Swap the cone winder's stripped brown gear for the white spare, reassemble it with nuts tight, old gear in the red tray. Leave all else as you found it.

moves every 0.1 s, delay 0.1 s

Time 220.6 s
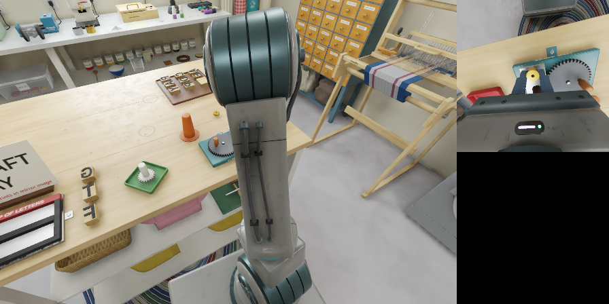C547 R517631384500600500408500461026e504529313 E477547

R499502501500443500500
R499502501499440500500
R499502501499440500500
R499502501500440500500
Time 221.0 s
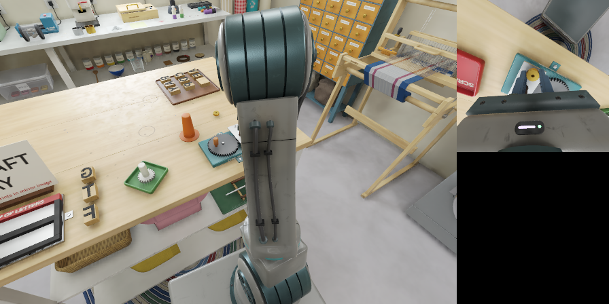C547 R517631384500600500462500407026e507528313 E477547

R499502501500441500500
R499502501499441500500
R499502501499441500500
R499501501499440500500
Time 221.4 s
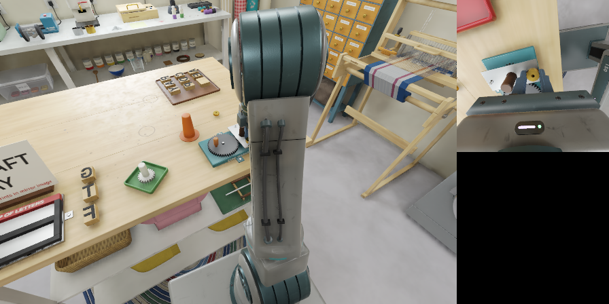C547 R517631384500600500543500410026e510528313 E477547

R499501501499440500500
R499501501499441500500
R499500501499441500500
R499500501499441500500
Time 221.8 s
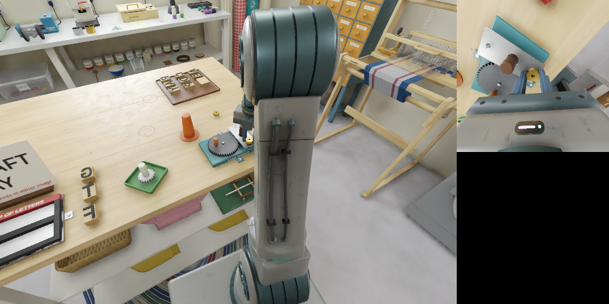C547 R517631384500600500593500462026e513527312 E477547

R499500501500440500500
R499499502500440500500
R499499502500441500500
R499498502500441500500
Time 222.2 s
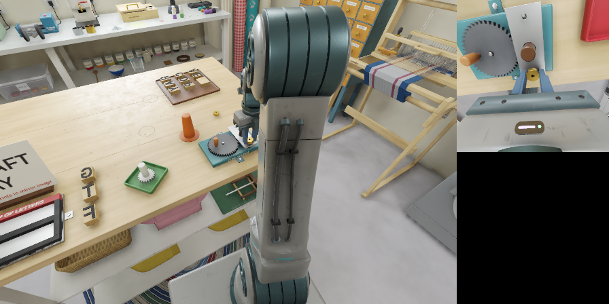C547 R517631384500600500590500544026e516527312 E477547

R499498502500441500500
R499498501500441500500
R499498501500441500500
R499498501500440500500
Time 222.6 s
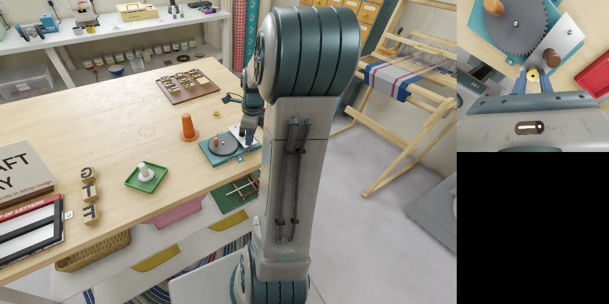C547 R517631384500600500519500598026e518527312 E477547

R499498501500440500500
R499498501500441500500
R499498501500441500500
R499498501499444500500
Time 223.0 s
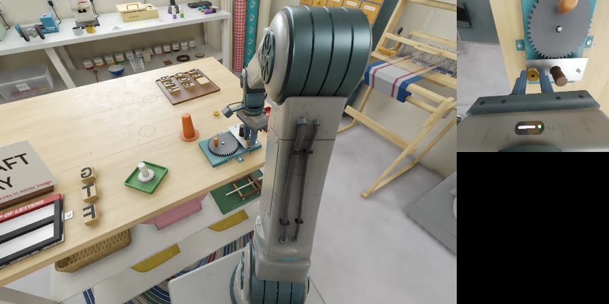C547 R517631384500600500439500580026e520527312 E477547

R499499501499464500500
R500501502500485500500
hold
R499501501
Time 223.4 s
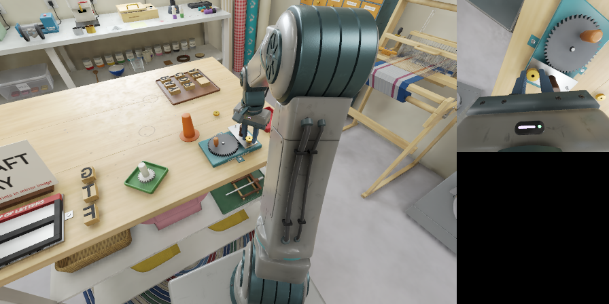C547 R517630385500600500411500547026e522527312 E477547

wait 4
R499501501
hold
hold
R499493501
R499484501
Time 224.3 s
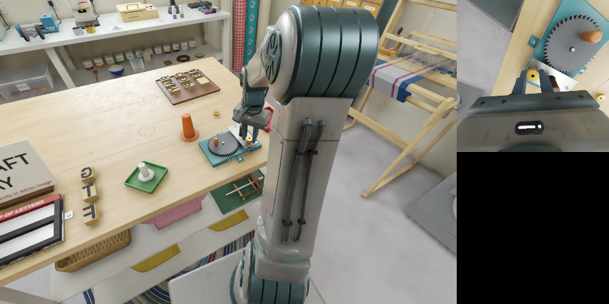C547 R517630384500600500412500547026e522527312 E477547

R500474500
R499469502499502500500
R493470510499512500500
R486475519500522500500
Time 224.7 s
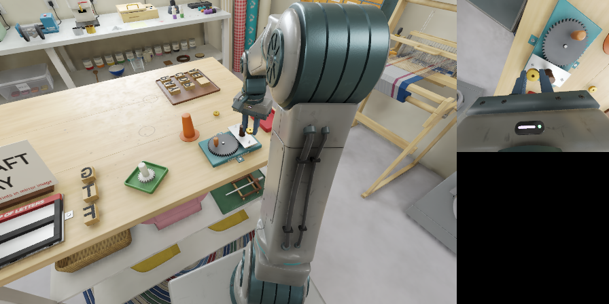C547 R516618385500600500413500549026e521526308 E477547

R478487530500527500500
R472497538500528500500
R469506542500529500500
R469510542500529500500
